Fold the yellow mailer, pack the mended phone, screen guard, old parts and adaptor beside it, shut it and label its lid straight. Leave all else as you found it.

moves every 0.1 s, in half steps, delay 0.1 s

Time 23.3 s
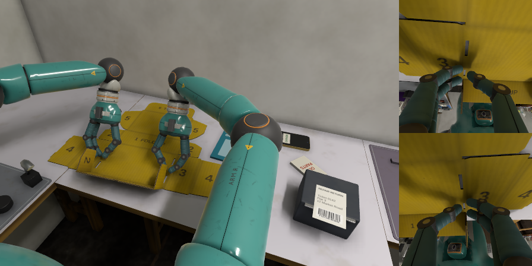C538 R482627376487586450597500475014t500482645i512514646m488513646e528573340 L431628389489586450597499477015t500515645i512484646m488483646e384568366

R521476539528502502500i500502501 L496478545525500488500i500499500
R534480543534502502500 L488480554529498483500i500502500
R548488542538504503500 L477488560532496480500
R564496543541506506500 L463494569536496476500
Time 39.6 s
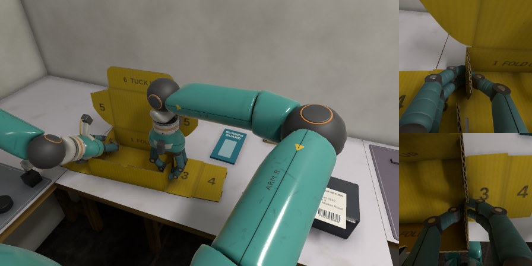C538 R482627369500600499597500474000t500493645i512507647m488508646e544562329 L435629396525558578596499471000t500510644i512494646m488495646e354562360

Ri500487493m500487495
Rt500511495i500491496m500491497 L497524500507500501500t500482490i500514493m500516492
R500506500503502500500t500503499i500497499m500497499 L497526500510500501500t500479488i500516491m500518490
R500508500504502498500t500499500i500501500m500501500 L496528499511500500500t500478488i500517491m500519490
Rt500498500i500503500m500502500
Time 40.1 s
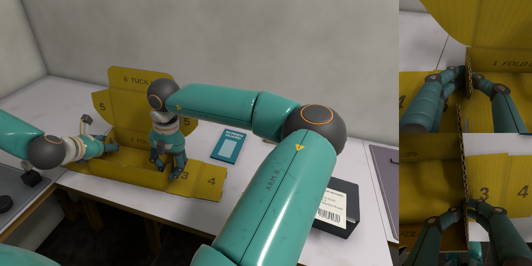C538 R482627369500600501596500474000t500492645i512508647m488508646e545562328 L435628396525557579596499471000t500510644i512494646m488496646e354562360

Rt500497500i500504500m500503500
R501502501t500495500i500505500m500504500
R501496501t500486500i500513500m500513500
R501492501t500482500i500517500m500517500
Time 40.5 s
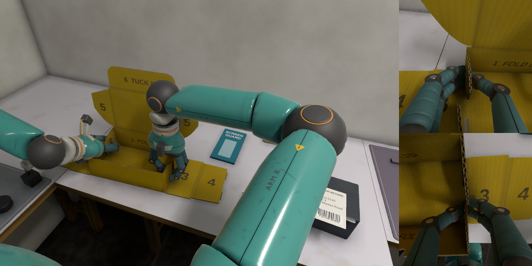C538 R482628369500600502596500473010t500486645i512514647m488514646e545561328 L435628396525557578596499470000t500509644i512495646m488496646e354562360

R501484501501500501500
R503464500504500504500
R504446498504500507500
R507438498506500508500
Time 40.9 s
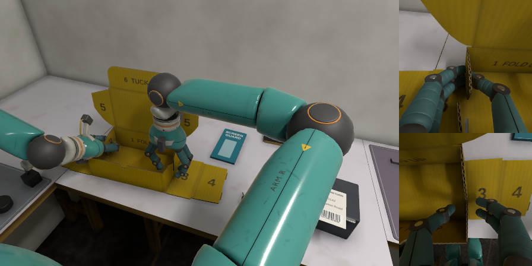C538 R483620369498600504596503473039t500472645i512528647m488528646e547559326 L435628396525557578595499470000t500509644i512495646m488496646e354562360

R514442499506500511500 L493530502510498498500
R534454499506500517500 L492528500510498495500
R558470499508500521500 L490528502510498493500
R579484500508500527500e576510415 L489528503508498491500
